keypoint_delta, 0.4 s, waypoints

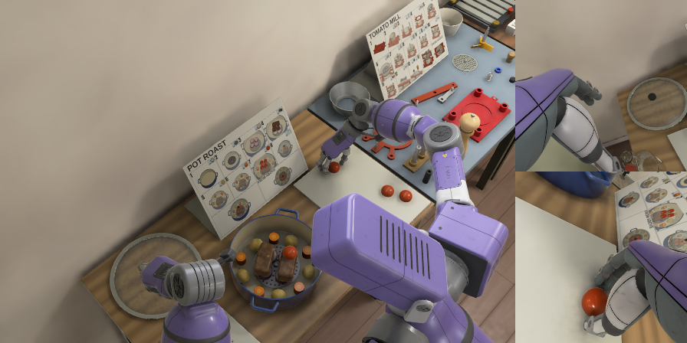R 229 1430 1051, 0 100 0, -89 0 -46, 47, tips 15 16 125, 24 78 126, 6 78 125, -10 40 66. L -182 1029 452, 0 100 0, 81 0 -59, 96, tips 15 12 123, 23 -106 124, 6 -106 125, -10 -40 67. Base. Camera 2196, -1 81 58, 100 1 0

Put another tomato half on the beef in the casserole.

R500501500486499493516500508t500508500i499489500m500491500r500500500 L500500500t500500500i499500500m500500500r500500500 B500500500
